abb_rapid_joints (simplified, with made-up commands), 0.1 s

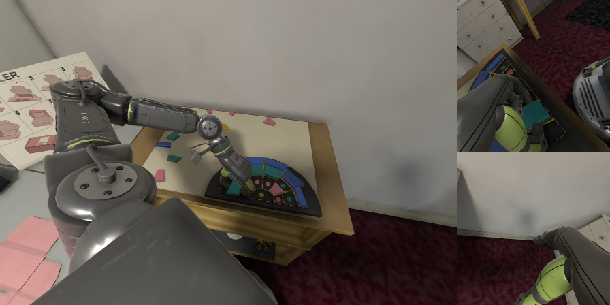R joints 77 42 -47 107 -123 103 -133, 520 -205 257, 0 0 -100, 100 0 0, 96, tips 15 -12 123, 21 106 124, 4 106 125, -13 107 122, -28 104 102. L joints 68 84 -91 125 107 -47 -41, 294 239 29, -16 -6 -99, -32 95 0, 19, tips 17 -23 107, 17 -69 108, 7 -45 62, -10 -43 55, -22 -42 51. Torso joints 310. Base. Head 44 49. Camera 77 55 536, 47 46 -75, 70 -72 0
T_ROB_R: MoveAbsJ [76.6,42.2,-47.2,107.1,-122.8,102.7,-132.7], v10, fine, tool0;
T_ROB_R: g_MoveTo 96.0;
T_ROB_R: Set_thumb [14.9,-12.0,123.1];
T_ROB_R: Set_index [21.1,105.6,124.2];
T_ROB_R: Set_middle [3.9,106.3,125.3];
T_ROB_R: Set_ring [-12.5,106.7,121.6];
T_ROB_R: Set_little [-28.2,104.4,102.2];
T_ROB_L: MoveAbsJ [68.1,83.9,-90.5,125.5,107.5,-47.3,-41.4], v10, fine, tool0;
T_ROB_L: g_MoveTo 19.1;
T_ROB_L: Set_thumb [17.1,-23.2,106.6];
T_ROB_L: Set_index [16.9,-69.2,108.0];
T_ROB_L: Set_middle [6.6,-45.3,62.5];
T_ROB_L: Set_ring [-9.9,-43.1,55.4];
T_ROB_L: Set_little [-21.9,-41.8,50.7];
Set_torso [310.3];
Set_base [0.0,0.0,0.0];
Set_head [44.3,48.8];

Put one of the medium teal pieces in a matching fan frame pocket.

T_ROB_L: MoveAbsJ [68.0,83.9,-90.5,125.5,107.5,-47.2,-41.4], v10, fine, tool0;
T_ROB_L: g_MoveTo 18.9;
T_ROB_L: Set_thumb [17.1,-22.2,106.6];
T_ROB_L: Set_index [16.9,-70.2,108.0];
T_ROB_L: Set_middle [6.6,-45.3,62.4];
T_ROB_L: Set_ring [-10.0,-43.4,55.3];
T_ROB_L: Set_little [-21.5,-41.8,50.7];
Set_base [0.0,-0.1,0.0];
